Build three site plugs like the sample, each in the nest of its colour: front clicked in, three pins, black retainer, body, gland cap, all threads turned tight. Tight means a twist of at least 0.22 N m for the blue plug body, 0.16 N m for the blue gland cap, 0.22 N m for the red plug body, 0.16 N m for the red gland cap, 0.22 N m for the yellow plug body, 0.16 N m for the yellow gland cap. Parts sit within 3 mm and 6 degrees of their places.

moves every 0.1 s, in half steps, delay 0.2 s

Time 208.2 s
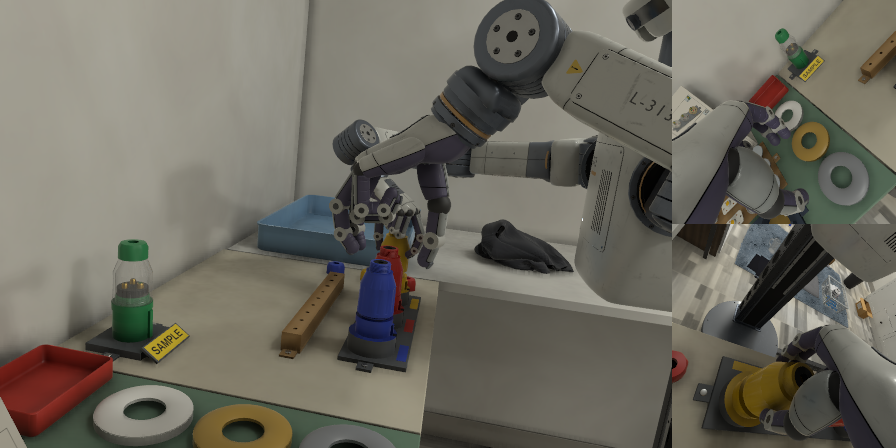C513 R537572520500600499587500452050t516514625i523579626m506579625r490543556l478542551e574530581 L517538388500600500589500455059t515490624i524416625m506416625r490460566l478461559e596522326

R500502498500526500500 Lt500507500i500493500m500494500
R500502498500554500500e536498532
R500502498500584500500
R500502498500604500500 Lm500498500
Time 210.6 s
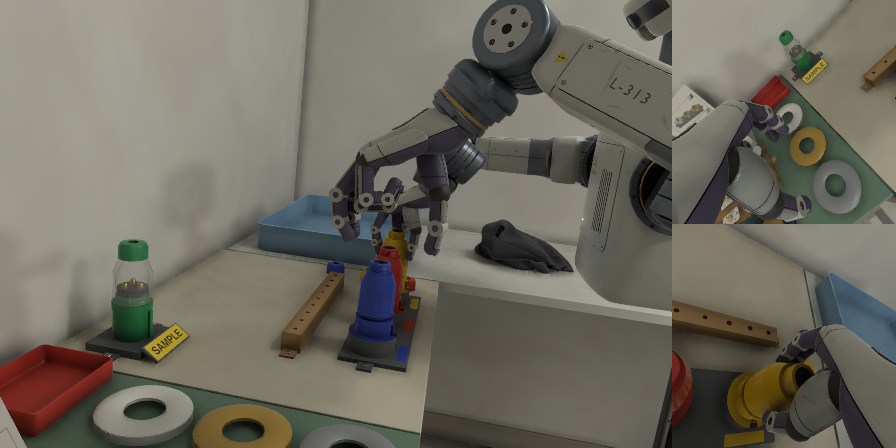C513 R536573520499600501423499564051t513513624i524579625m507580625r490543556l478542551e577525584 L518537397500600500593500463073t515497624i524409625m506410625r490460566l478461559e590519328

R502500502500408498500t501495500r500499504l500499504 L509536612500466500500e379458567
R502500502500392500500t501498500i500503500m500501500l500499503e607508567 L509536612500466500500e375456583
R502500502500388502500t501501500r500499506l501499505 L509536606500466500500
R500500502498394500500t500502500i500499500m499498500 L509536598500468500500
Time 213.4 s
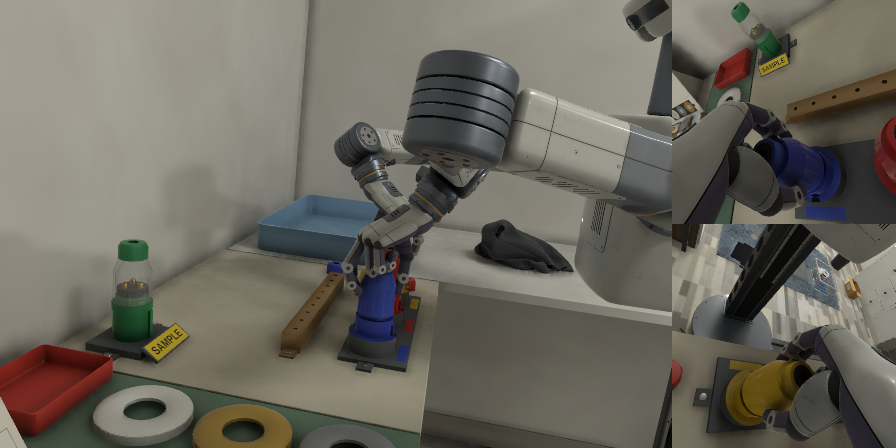C513 R537573520500600500576500435049t513515624i523580625m506579625r490540561l479540555e577526584 L524573462501600500599499511049t516485624i524422625m506420625r490460562l479461556e531504386

R500500502498612502500t504515498i499492499m500492499r500501497l500501498 L498500500502610500500t500479496i499511498m501510498r500499497l500499498e551498406
R500500502498598500500t503511499i499494500m500494500l500501498 L498502500502598500500t499486498i500508499m501507499l500499498
R500500502498586500500t503509499i499495499m500495499 L500502500502586500500t499489499i500506500m500505500e530490458
R500500502498580500500t503508499r499501499l500501499 L500502500500580500500t499491499i500505500m500504500r499499499l500499499
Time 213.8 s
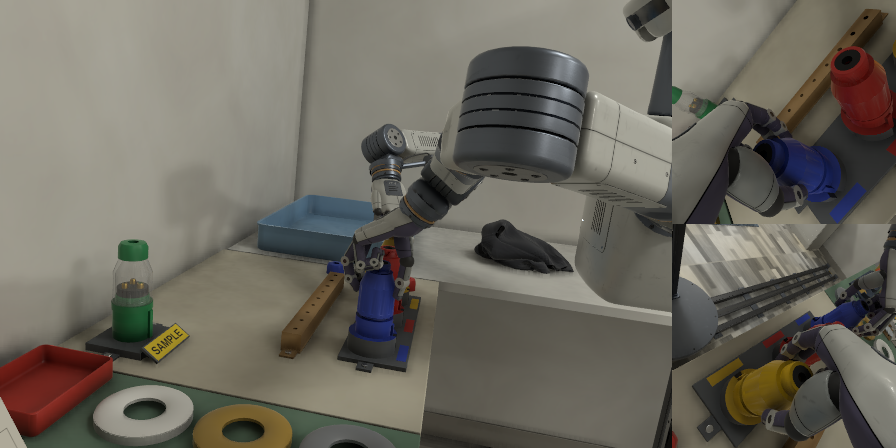C513 R536573520500600501511501401050t514514624i524580625m506579625r490540558l479540553e593526595 L524574462501600499581499441050t516486624i524422625m506421625r490460559l479460553e539504367

R500500500498576502500t503514498i499492499m499492498r499502500l500501500 L498500500500574500500t499489499r499498499
R502500500500570502500t503523496i498488499m499488497 L498500500502570500500t500483498i499509499m500508498e500520494
R500498500500570500500t504534492i498482498m499483496r500501500 L498500500502570500500t501473495i498513498m500512497r500499500e492548496
R500500500500574500500t504537490i498480497m500481495 L498502500502574500500t501468493i498515497m500514496r500499500e484580502
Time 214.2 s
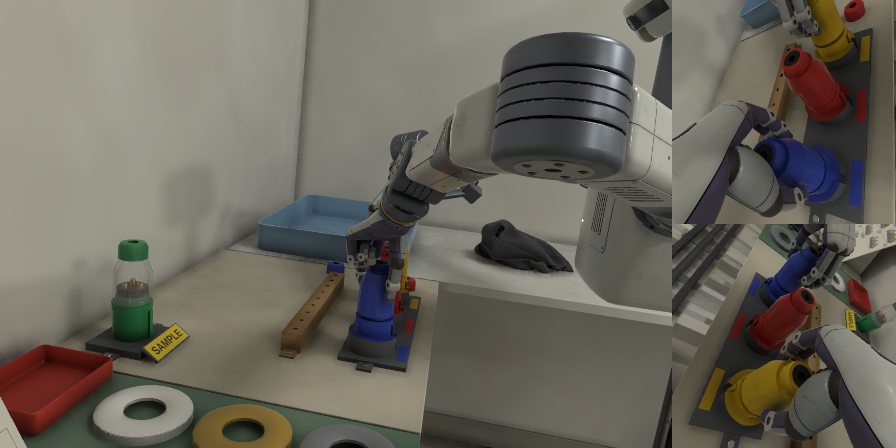C513 R536573520500600500456500410051t515513624i524580625m506579625r490542557l478541552e603524600 L524573462500600499536499407051t515487624i524421625m506420626r490459557l478459552e544502361

R502500500500580500500t504536491m500483496r500500499 L498502502500580500500t501469493e476588518
R502500500500586500500t503532492i498483497m500485496l500500499 L498500500500586500500t500471494m499512497r500499499
R500500498500594500500t503527495i499486498m500487497 L500500502500596500500t500472494i499513498l500500499
R500500498500598500500t503521497i499489499m500490498r500501499 L500500502500600498500t499475495i499512498m500511498
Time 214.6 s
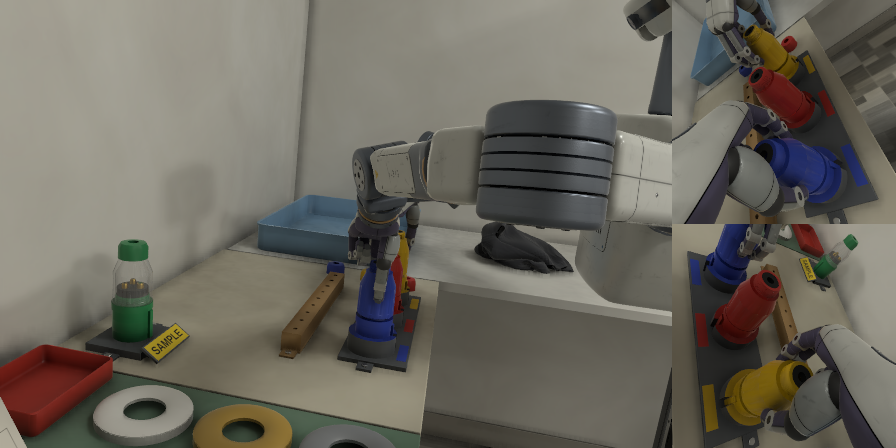C513 R537573521500600501417501444049t515514624i524579625m506578625r490543557l478541552e606522601 L524574462499600500486499401050t516487624i524422625m507421625r490457557l478458552e541515361

R500500498500604502500t503515498i499492499m500493498 L498502502500606498500t499477496i499511498m500509498
R500502500500612500500t503511499i499494499m500495499 L500502502500612500500t498479497i499510499e457512594
R500500500500602500500t503509499i499495499m500496499 L500500502500602500500t498481497i499509499m500508498
R500500498502584500500t502510499e415488439 L500500502498584500500t498483498i499508499m500507499e471490574
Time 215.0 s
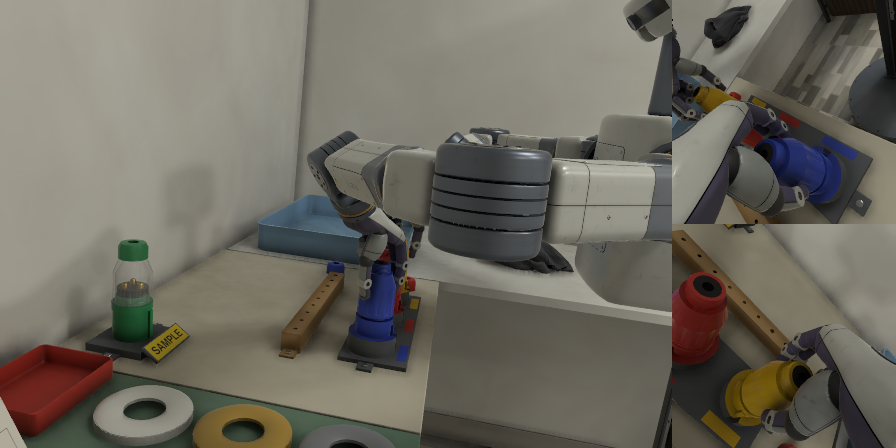C513 R537573521500600500400500509050t515514624i524580626m506578625r490543556l478541551e594524596 L524574461500600500426500432050t517487624i524422625m506421625r490457556l478458551e534522373

R500500498502554500500t501505500i500498500m500498500e444476458 L500500502498554500500t499492499i499504499m500503499
Rt500501500i500501500m500501500e474470478 Lt500501500i500499500m500499500
R500500500502490500500t500498500i500503500m500503500e504468502 L500500502498490500500t500502500i500498500m500498500
R500500500500458500500t501496500i500505500m500504500 L500500502498460500500t499504500i500496500m500496500e508492472
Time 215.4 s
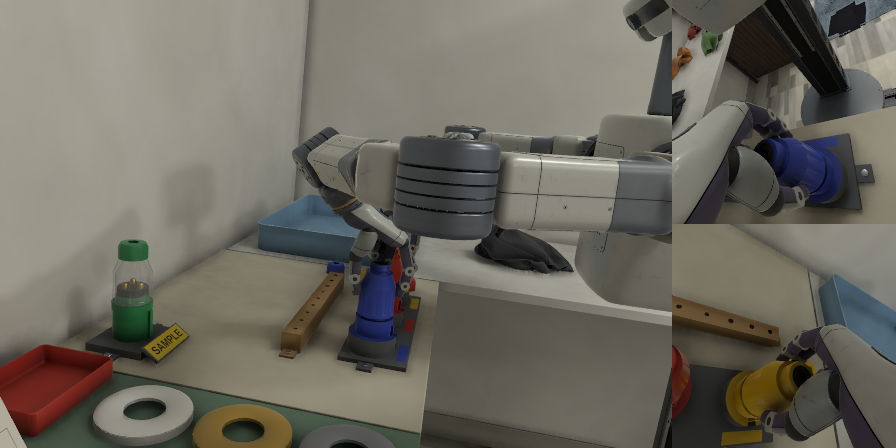C513 R537573521500600500422500562052t514513624i523580625m506579625r490543556l478541551e578522585 L524574461500600501401500484051t517487625i524422625m507421625r490457556l478458551e529521387

R500500500500426498500t501495500i500505500m500505500r500499502l500499501 L500500502500428500500t499505500i500494500m500494500r500501502l500501501
R500500500500402500500t500497500i500502500r500498506l501498505 L500500500500402502500t499503500m500496500r500502506l501502506
R502500500500390500500t500499500m501502500r500499504l500499504 L502502498500390500500t499501500i500498500r500501505l500501504
R502498500500394502500t500501500r500498506l501499503 L500498498500394500500t499499500r500501503l500501503e543482416
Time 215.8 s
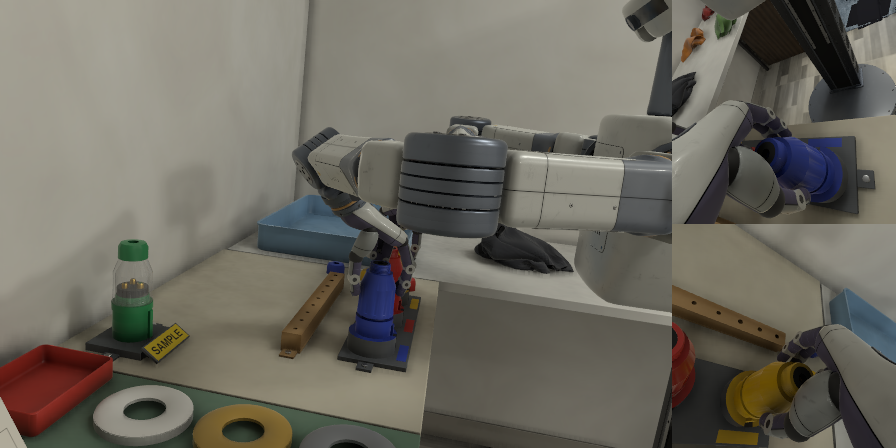C513 R536573520500600500409500542060t515509624i524585625m506583625r490543556l478541551e584518589 L524574462500600500408500461059t516491625i524417625m507417625r490457556l478459551e530520382

R500500502500398500500r500499505l500500502 L500500498502400500500r500502503l501501503
R500500502500408500500 L500498500502408500500r500502504e536458446
R498500502498414500500l500500502 L500500500502414500500
R498498500498418502500r500500501 L500498500500418500500l500500502
